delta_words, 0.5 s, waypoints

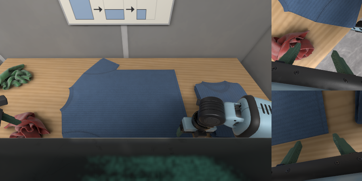R 237 564 197, 0 100 1, 100 0 -1, 84. L -442 466 167, 19 98 6, 47 -3 -88, 84. Base. Head 0 52. Camera 1432, 0 79 62, 100 0 0

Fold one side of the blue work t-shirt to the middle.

R down 4 tipaway 0 close 8 L right 17 down 38 near 4 tipnear 1 ccw 18 tipleft 3 close 9 B500500500
